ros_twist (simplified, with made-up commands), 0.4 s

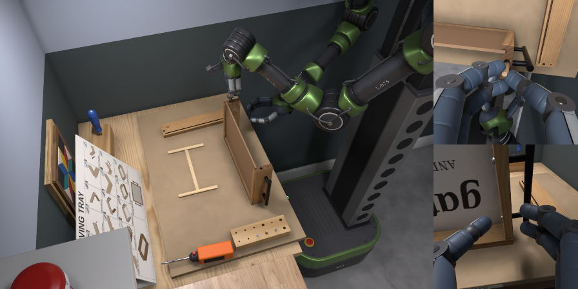R 391 -128 974, 97 -8 -21, -8 -100 1, 31, tips 0 -25 145, 12 24 146, -12 24 147. L 471 -134 1101, 2 7 -100, 0 -100 -7, 0, tips 0 7 144, 12 -9 147, -12 -3 144. Base. Camera 769 755 1951, -17 -62 -77, -96 29 -3

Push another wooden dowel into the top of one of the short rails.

right_twist: {linear: {x: 0.000, y: 0.000, z: 0.000}, angular: {x: 0.00, y: 0.00, z: 0.00}}
right_gripper: {position: 0.032}
right_thumb: {thumb_x: 0.000, thumb_y: 0.000, thumb_z: 0.000}
right_index: {index_x: 0.000, index_y: 0.000, index_z: 0.000}
right_middle: {middle_x: 0.000, middle_y: 0.000, middle_z: 0.000}
left_twist: {linear: {x: -0.001, y: 0.000, z: -0.010}, angular: {x: 0.00, y: 0.00, z: 0.00}}
left_gripper: {position: 0.000}
left_thumb: {thumb_x: 0.000, thumb_y: 0.000, thumb_z: 0.000}
left_index: {index_x: 0.000, index_y: 0.000, index_z: 0.000}
left_middle: {middle_x: 0.000, middle_y: 0.000, middle_z: 0.000}
cmd_vel: {linear: {x: 0.000, y: 0.000}, angular: {z: 0.000}}
